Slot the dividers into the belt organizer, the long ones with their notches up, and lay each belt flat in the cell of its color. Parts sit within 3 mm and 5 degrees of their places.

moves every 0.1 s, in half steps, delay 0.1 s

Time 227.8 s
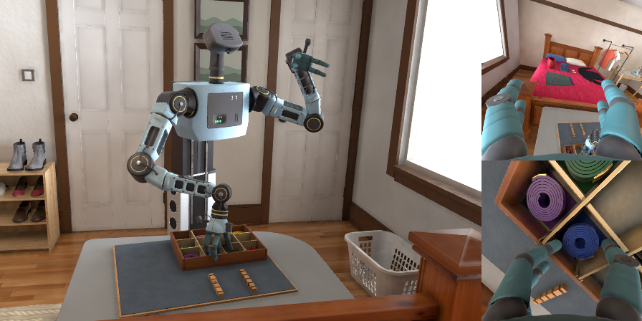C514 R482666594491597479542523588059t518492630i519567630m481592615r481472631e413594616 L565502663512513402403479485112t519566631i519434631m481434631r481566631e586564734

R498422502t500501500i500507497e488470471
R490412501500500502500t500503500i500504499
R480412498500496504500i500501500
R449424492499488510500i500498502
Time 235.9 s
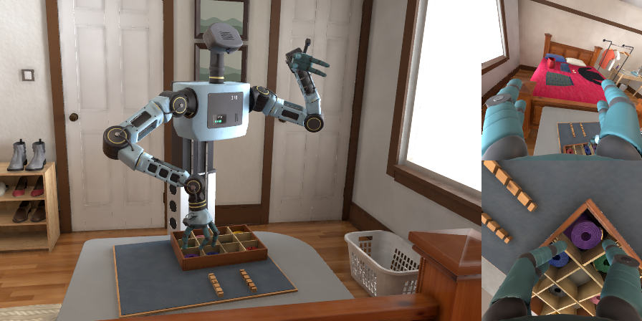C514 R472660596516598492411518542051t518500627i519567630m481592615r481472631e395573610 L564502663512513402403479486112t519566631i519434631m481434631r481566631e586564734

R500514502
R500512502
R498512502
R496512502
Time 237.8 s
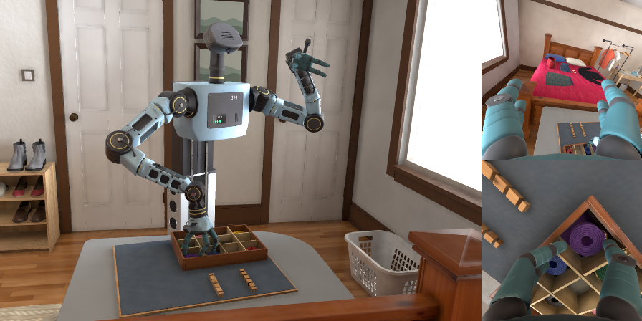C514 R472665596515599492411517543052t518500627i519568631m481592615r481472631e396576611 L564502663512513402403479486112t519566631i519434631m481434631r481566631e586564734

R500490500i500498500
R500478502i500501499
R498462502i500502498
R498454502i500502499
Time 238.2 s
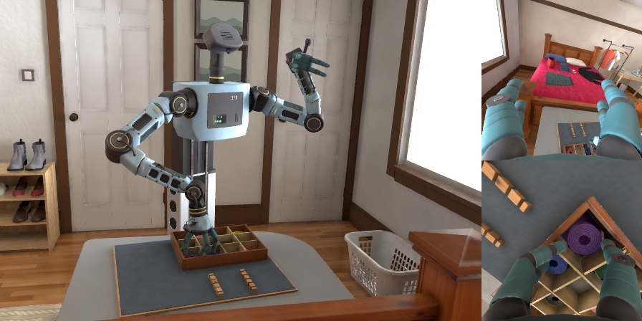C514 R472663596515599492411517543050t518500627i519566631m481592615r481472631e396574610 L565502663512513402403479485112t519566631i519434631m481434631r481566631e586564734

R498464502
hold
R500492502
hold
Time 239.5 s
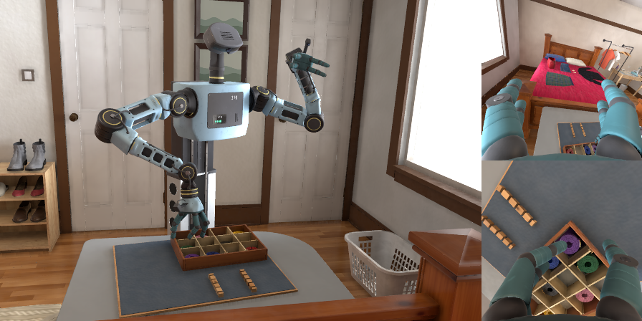C514 R458647590506598479409514539051t518500627i519568630m481592615r481472631e389549605 L564502663512513402403479486112t519566631i519434631m481434631r481566631e586564734

R377482450467496526500
R377484452467494526500
R375484451465494526500
R375484451465496526500
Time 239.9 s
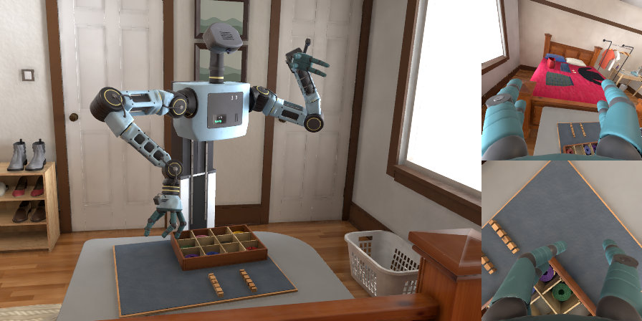C514 R437644582493592461406508534051t518500627i519568630m481592615r481472631e390534605 L564502663512513402403479486112t519566631i519434631m481434631r481566631e586564734

R375484451465496526500
R377486452465496526500
R380486454467496526500
R396488460470496522500
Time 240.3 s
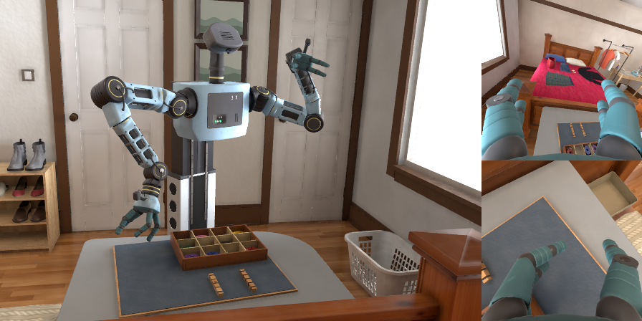C514 R418641574483582446405501531051t518500627i519568630m481592615r481472631e391529605 L564502663512513402403479486112t519566631i519434631m481434631r481566631e586564734

R418490470478498519500
R451494482485498512500
R475496493
hold
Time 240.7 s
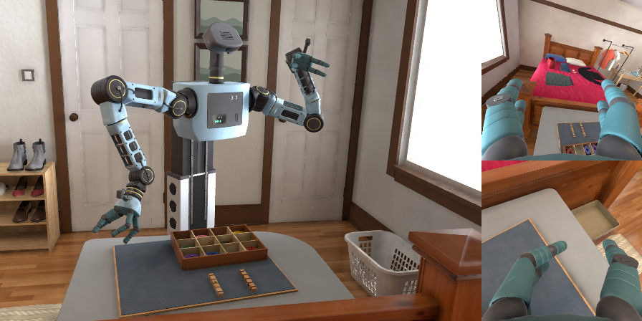C514 R403639567476571434405494529051t518500627i519568630m481592615r481472631e391528605 L564502663512513402403479486112t519566631i519434631m481434631r481566631e586564734

hold
hold
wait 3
R502498504
hold
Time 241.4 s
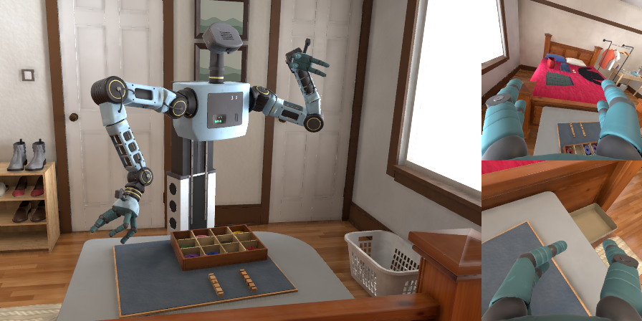C514 R402639567475570433405494529051t518500627i519568630m481592615r481472631e391528605 L564502663512513402403479485112t519566631i519434631m481434631r481566631e586564734

hold
hold
hold
hold
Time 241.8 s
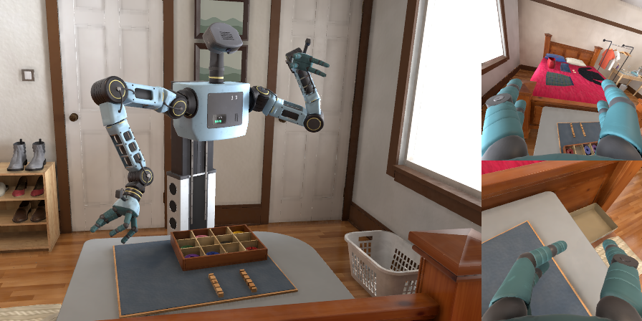C514 R402639567475570433405494529051t518500627i519568630m481592615r481472631e391528605 L564502663512513402403479485112t519566631i519434631m481434631r481566631e586564734

hold
hold
hold
hold
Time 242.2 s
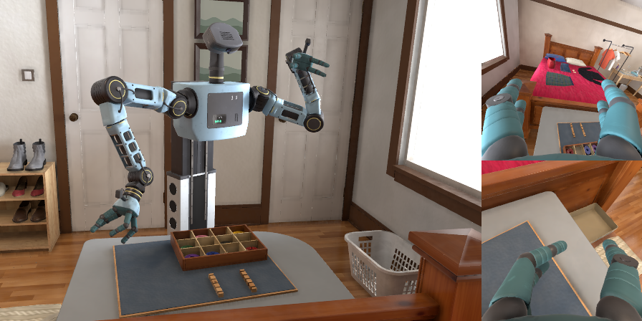C514 R402639567475570433405494529051t518500627i519568630m481592615r481472631e391528605 L564502663512513402403479485112t519566631i519434631m481434631r481566631e586564734

done
